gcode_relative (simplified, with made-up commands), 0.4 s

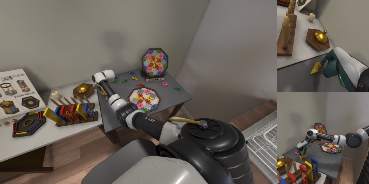R 674 -81 838, 3 2 -100, 87 49 3, 2, tips 15 33 124, 16 57 126, 6 44 67, -10 41 59, -21 40 54. Base. Camera 80 -45 1433, 53 -37 -76, -55 -84 2

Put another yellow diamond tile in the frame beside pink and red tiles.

G91 G1 X-48.9 Y-44.2 Z19.1 A0.1 B-0.3 C-6.8 S0.0
M100 (index) -0.3 -1.0 -0.3
M100 (middle) 0.1 0.1 1.0
